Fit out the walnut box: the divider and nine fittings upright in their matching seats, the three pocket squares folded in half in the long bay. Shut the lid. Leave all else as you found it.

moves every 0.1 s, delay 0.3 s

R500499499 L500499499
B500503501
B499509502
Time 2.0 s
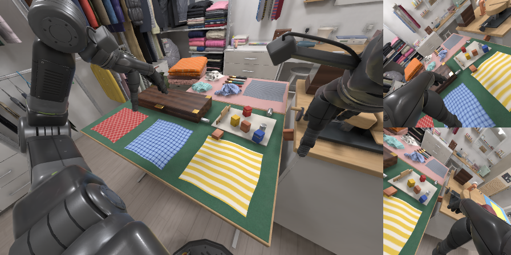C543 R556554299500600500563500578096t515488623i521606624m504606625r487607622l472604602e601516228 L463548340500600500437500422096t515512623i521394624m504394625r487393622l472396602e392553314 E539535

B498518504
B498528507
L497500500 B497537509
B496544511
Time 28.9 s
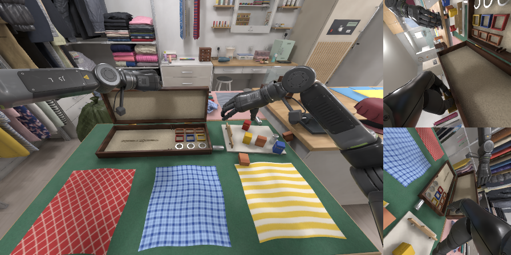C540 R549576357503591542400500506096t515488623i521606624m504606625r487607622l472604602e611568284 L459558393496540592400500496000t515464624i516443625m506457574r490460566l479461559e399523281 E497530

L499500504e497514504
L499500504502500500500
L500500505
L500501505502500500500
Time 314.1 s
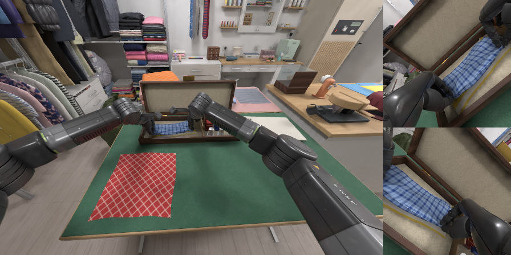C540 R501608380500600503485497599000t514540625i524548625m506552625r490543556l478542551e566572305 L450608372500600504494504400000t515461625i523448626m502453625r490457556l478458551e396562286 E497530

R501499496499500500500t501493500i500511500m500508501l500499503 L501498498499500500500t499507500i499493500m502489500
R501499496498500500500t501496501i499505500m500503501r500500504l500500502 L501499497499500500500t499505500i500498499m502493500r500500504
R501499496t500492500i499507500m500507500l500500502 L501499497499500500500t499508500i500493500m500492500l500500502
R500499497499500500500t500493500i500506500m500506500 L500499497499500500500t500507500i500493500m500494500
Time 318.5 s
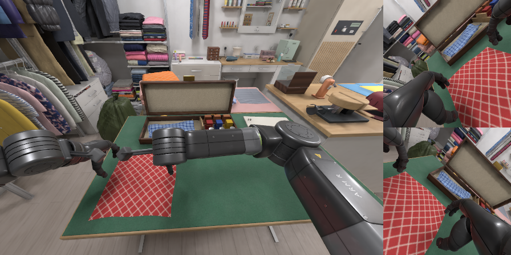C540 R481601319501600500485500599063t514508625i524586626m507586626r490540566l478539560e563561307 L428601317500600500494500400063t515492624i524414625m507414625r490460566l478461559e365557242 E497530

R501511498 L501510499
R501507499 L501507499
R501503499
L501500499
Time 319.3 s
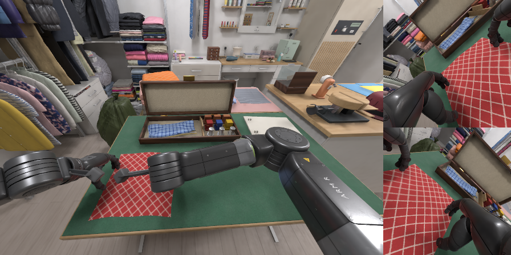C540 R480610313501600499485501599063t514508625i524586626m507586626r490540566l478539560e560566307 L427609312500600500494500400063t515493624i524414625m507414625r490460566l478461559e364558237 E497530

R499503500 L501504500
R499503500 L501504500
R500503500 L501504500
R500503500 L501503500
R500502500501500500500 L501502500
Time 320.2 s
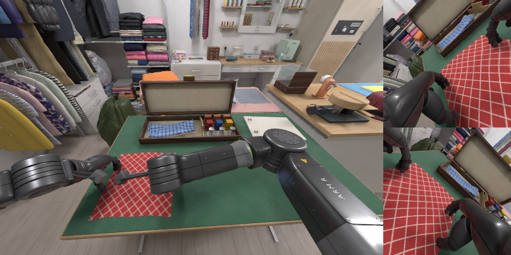C540 R479612314501600500485500599063t514508625i524586626m507586626r490540566l478539560e560567307 L427612313500600500494500400063t515493624i524414625m507414625r490460566l478461559e364559238 E497530

L501499499
R501500499 L501500499
L501501499
R501501499 L500501499
R501501499 L500501499
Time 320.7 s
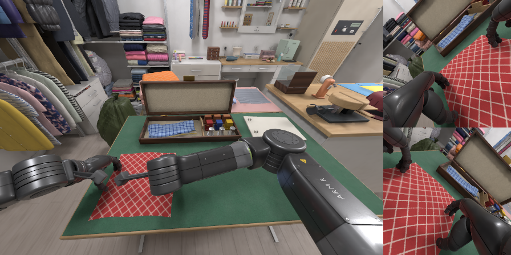C540 R479613314501600501485499599063t514508625i524586626m507586626r490540566l478539560e560568307 L427613313500600500494500400063t515493624i524414625m507414625r490460566l478461559e364559238 E497530

R501501499
R501501499 L501500499
R501501499 L501501499
hold
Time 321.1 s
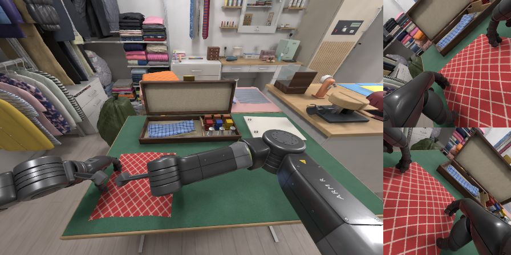C540 R479614314501600501485500599063t514508625i524586626m507586626r490540566l478539560e560568307 L427614313500600500494500400063t515493624i524414625m507414625r490460566l478461559e364559238 E497530

hold
Rt501499500
R501501500
L501501499501500500500m500499501
hold
Rm499500500
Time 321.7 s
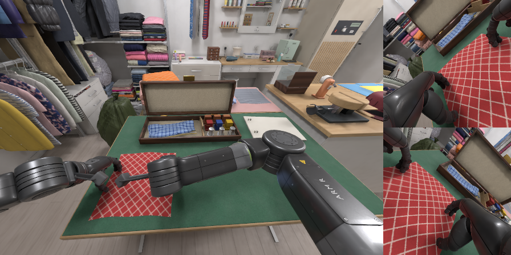C540 R479614314501600501485499599064t515508625i524586626m507586625r490540566l478539560e560568307 L427614313500600500494500400063t515493624i524414625m507414625r490460566l478461559e364560238 E497530

Lt500500501
Rm499501500
L501500499
R501501499m500501500 Lt501500500
Rt502499500
Lm499499500
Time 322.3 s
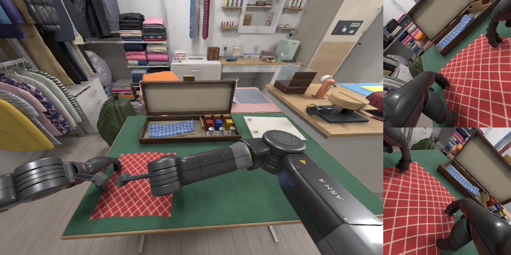C540 R479614314501600501485499599064t515507624i524586626m506586625r490540566l478539560e560568307 L427614313500600501494501400063t515492625i524414625m506414626r490460566l478461559e364560238 E497530

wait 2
Rt501505500i500496500m500495500 Lt500496500i500505500m500505500
hold
Rt500505500i500495500 Lt500495500i500505500
Rt500505500i500495500m500495500 Li500505500m500505500
Rm500495500 Li500505500m500505500
Ri499495500m500495500 L501501500i500505500m500505500
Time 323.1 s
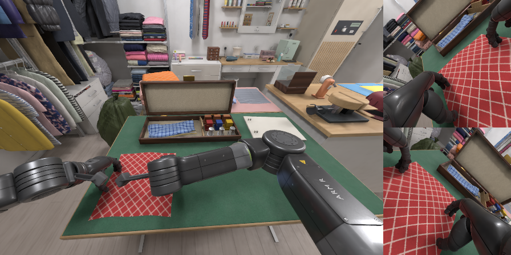C540 R479614314501600501485500599061t515508624i524584626m506584625r490540566l478539560e560568307 L427614313500600501494501400060t514492624i524418625m506416626r490460566l478461559e364560238 E497530

Rt500505500i499495500m500495500 Lt501495500i500505500m500505500
Rm500495500 Li500505500m500506500
Rt501505500i500495500m500495500 L501500499t501500500i500505500
Rt501501500i500495500m500495500 Li500505500m500506500
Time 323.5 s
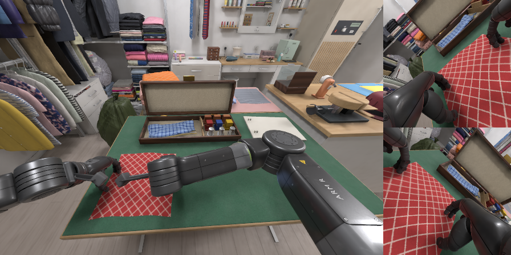C540 R479614314501600501485499599056t514509624i524581626m506579625r490540566l478539560e560568307 L427614313500600501494501400054t514491624i524424625m506420626r490460566l478461559e364560238 E497530

Rm500495500 Li500505500m500506499
Ri500494499m500495500 L501501499i500505500m500506499
Rm500495500 Li500505500m500506500
Ri500494500m500495500 Li500505500m500505500
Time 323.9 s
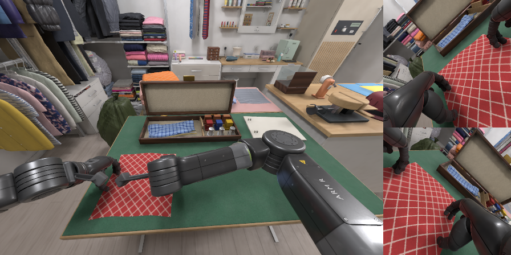C540 R479614314501600501485499599051t515511624i524580626m506573625r490540566l478539560e560568307 L427614313500600501494501400049t515491624i524430625m506423626r490460566l478461559e364560238 E497530

Ri500496500m500495500 Li500506500m500505500
Ri500496500m500495500 Li500507500m500506500
Ri500495500m500494500 Li500503499m500505500
Ri500495500m500499499 Lm500505500
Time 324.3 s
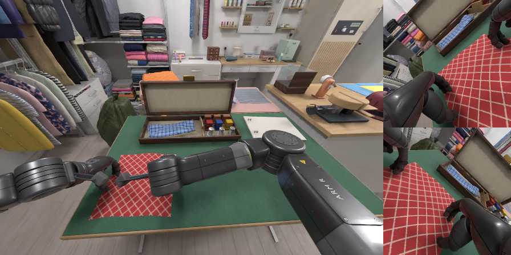C540 R479614314501600501485499599046t515510624i524574625m506569625r490540566l478539560e560568307 L427614313500600501494501400044t515491624i524434626m506430626r490460566l478461559e364560238 E497530

Ri500495500 L501501497m500505500
Ri500495500 L501500498m500505500
Ri500495500 Lm500505500
Ri499494499 Lm500506499
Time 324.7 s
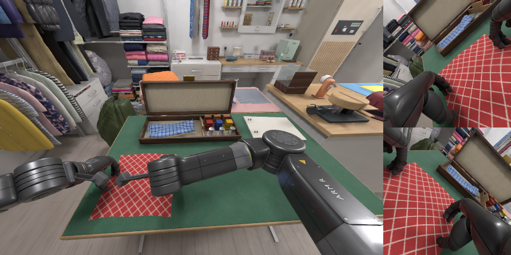C540 R479614314501600501485499599042t515511624i524569625m506566626r490540566l478539560e560568307 L427614313500600502494502400040t515491624i524436626m506437625r490460566l478461559e364560238 E497530

Rt500508500i499496499m500498500r500500499 L501501498m500506499
Rt501516499i499493498m500495499r500500497l501500498 Lm500506500
R501500498t501523497i498490497m500491497 Lm500505500
Rt502524496i499490497m500491497r500500497l501500497 Lm500505500
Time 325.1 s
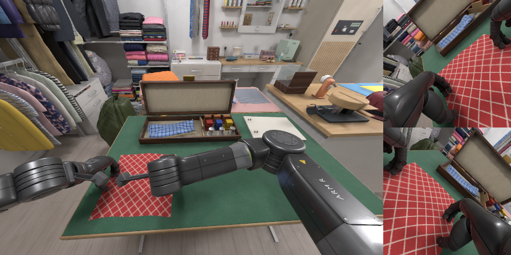C540 R479614314501600501485499599041t515511624i524567626m506566625r490540566l478539560e560568307 L427614313500600501494501400036t515491624i524438625m506441626r490460566l478461559e364560238 E497530

Rt501518496i499491498m499492498r500500497l501500497 Lm500504500
Rt499494502i501505502m500504503r500500503l500500502 L501499499t500487499i499503499m500504498
Rt499494503i501503503m500501503 Lt501479498i499507498m499506496r500500497l501500497
Rt499496503i501502502m501500502 Lt501473496i498510497m499509495
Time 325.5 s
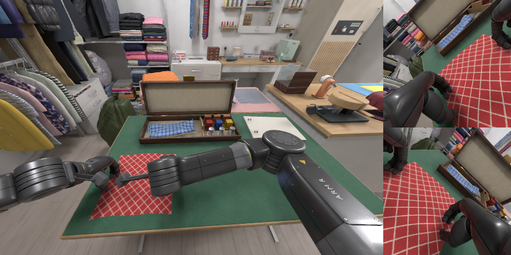C540 R479614314501600501485500599011t516531622i522557623m506558622r490540563l479539557e560569307 L427614313500600501494501400033t515490624i524438625m506447626r490460566l478461559e364560238 E497530

Rt500502501m500497501l500500501 Lt501480496i499510498m499508497r500500497
Rt500504500i500496500m500496500 Lt501488497i499508499m500507498r500500497l501499497
Rt500505500m500496500 Lt500493498i500506499m500506498
Rt500505500i500496500m500495500 Lt500492498i499506499m500506498r500500497
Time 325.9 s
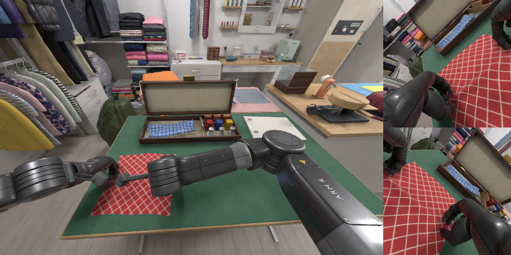C540 R479614314501600501485499599012t515531624i523557625m506557625r490540566l479539559e560568307 L427614313500600501494501400008t516472623i523444623m505454622r490460564l479461557e364560238 E497530

Rt500506500i500496500m500495500 Lt500490498i499506499r500500497l500500498
Rt500507500i500496500m500495500 Lt500490497l500500498
Rt500503499i500495500m500495500 Lt500489497i499506498r500499497l500500498
Ri500495499m500497500 Lt500488496i499507498l500499498
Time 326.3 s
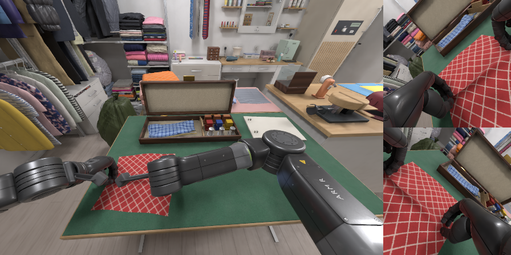C540 R479614314501600501485500599006t515533625i523554625m506552625r490540566l479539559e560568307 L427614313500600501494501400000t517465622i523451623m505457622r490460561l479460554e364560238 E497530

R501500500t500501499i500498500m500499500
R501497500i500504500m500506500 Lr499499499
R501494500i500509501m500510500 Li498507497l500499499
R501493499t500496500i501514502m500515501 Lr499498499
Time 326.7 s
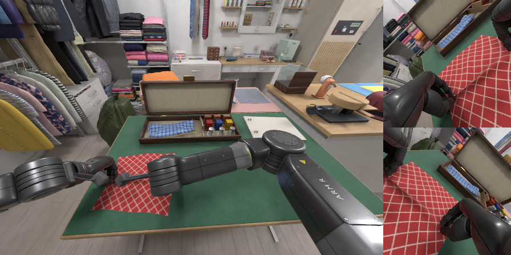C540 R479614314501600500485500599000t515534625i524548625m506547625r490540566l479539559e560568307 L427614313500600501494501400000t517465622i523452624m504459622r490459557l479460552e364560238 E497530

R501494499t500501500i501510500m500507500 L501498499t500487496
Rt500495500i500510499m500508500 L501496499
Rt500499500i500504499m500501500 L501494499
R501499499t500494500i500508500m500506500 L501494499i497507497
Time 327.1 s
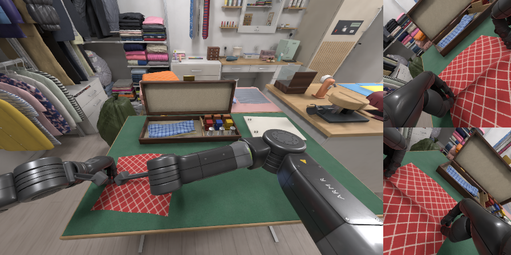C540 R479612314501600501485500599006t515534625i523553627m506556625r490540566l479539559e560568307 L427614313500600501494501400000t517465622i524453624m504459622r490458556l478458551e364560238 E497530

Rt500497500i500503500m500503500 L501494499
Rt500492500i500508500m500508500 L501494499
Rt500497500i500502500m500503500 L501494499
Rt500493500i500507500m500507500 L501494500i498508497
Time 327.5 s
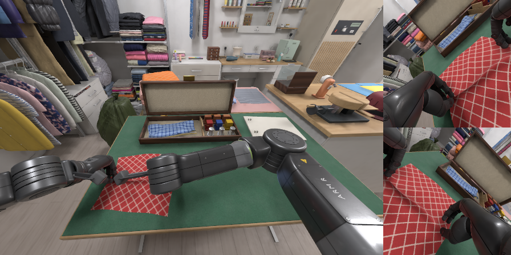C540 R479612314501600501485499599017t515531625i524563625m506562626r490540566l479539559e560567307 L427612313500600501494501400000t517464623i524452624m504458623r490457556l478458550e364559237 E497530

Rt500497500i500503500m500502500 L501494500
Rt500492500i500508500m500507500 L501494499
Rt500497500i500502500m500502500 L501494499t500487495
Rt500493500i500507500m500507500 L501494499
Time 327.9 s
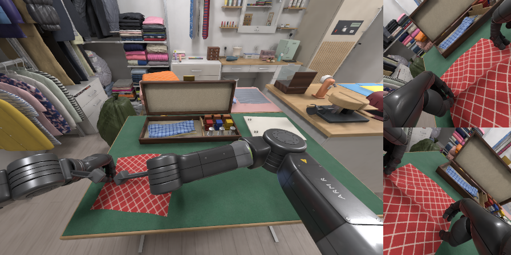C540 R479612314501600501485499599029t515525625i524569625m506569625r490540566l479539559e560567307 L427610313500600501494501400000t517464623i523452625m504458623r490457556l478458550e364559237 E497530

Rt500498500i500502500m500503500 L501495499
Rt500493500i500507500m500508500
Ri500505500
hold
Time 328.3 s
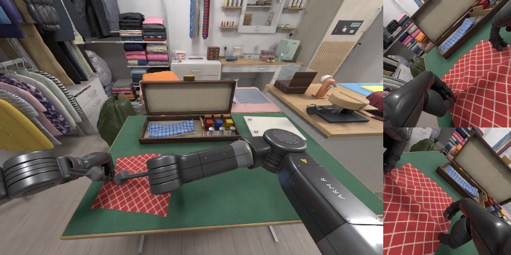C540 R479612314501600501485499599041t515519625i524575626m506575626r490540566l479539559e560567307 L427608313500600501494501400000t517464623i524453625m504458623r490457556l478458550e364558237 E497530

hold
hold
hold
hold
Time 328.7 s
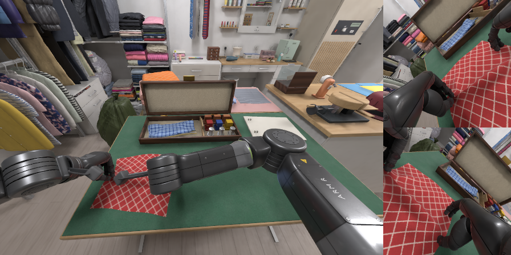C540 R479612314501600501485499599055t515512625i524582626m507583626r490540566l479539559e560567307 L427608313500600501494501400000t517464623i524453625m504458623r490457556l478458550e364558237 E497530

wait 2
R499499497500499500500
R498499495500498500500
R497499493500498500500
R497500493500498500500
R498501494500498500500
R499502496
R499502497500499500500
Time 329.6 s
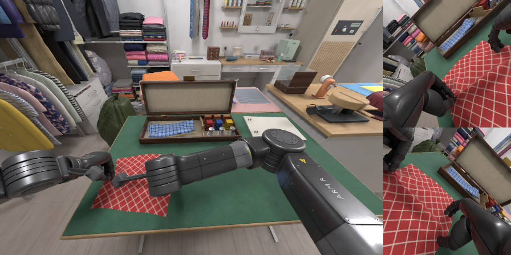C540 R478612312501600501483500599055t515512625i524582626m507583626r490540566l479539559e559567307 L427608313500600501494501400000t517464623i524453625m504458623r490457556l478458550e364558237 E497530

R500502498
hold
hold
hold
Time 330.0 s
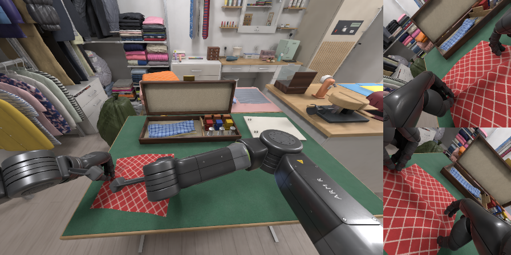C540 R477613311501600501481500598055t515512625i524582626m507583626r490540566l479539559e558568307 L427608313500600501494501400000t517464623i524453625m504458623r490457556l478458550e364558237 E497530

hold
R501501500
R501502500
R501502499
R501502499
R501503499
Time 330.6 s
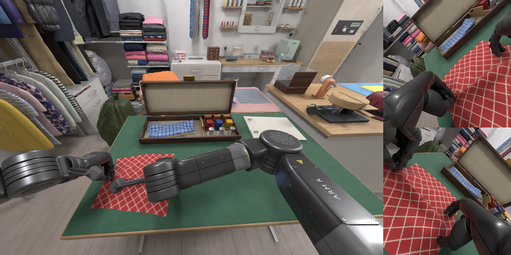C540 R477613311501600501481500598055t515512625i524582626m507583626r490540566l479539559e558568307 L427608313500600501494501400000t517464623i524453625m504458623r490457556l478458550e364558237 E497530

Rt501499500
R501502499
hold
hold
hold
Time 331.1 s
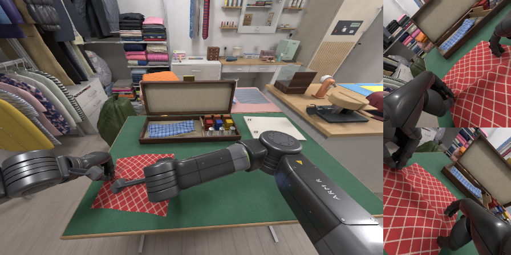C540 R477614311501600501481500598056t514512624i524582626m506583625r490540566l479539559e558569307 L427608313500600501494501400000t517464623i524453625m504458623r490457556l478458550e364558238 E497530

Ri500501500
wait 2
Rt501505500i500495500m500495500
hold
R501501499m500495500
Ri500495500m500495500
Rt500505500i500495500m500495500
R501502498i500495500m500495500
Rt500505500i500494500m500495500
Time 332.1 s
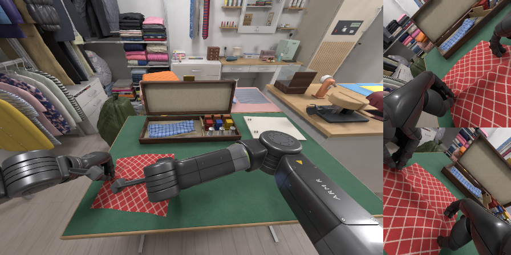C540 R477614311501600501481500598051t515513624i524579626m506579625r490540566l479539559e558569307 L427608313500600501494501400000t517464623i524453625m504458623r490457556l478458550e364558238 E497530

Rm500495500
R501502499t501505500i500493500m500495500
Rt501505500i500498500m500495500
Rt500506500i500498499m500495500
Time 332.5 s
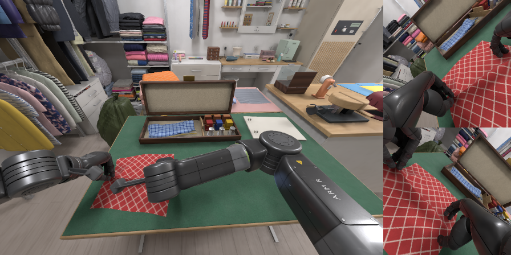C540 R477614311501600501481499598046t514514625i524577626m506573625r490540566l479539559e558569307 L427608313500600501494501400000t517464623i524453625m504458623r490457556l478458550e364558238 E497530

R501501498t500506500m500495500
Rm500495500
Rt501506500m500494500
R501502500t501507499m500494499
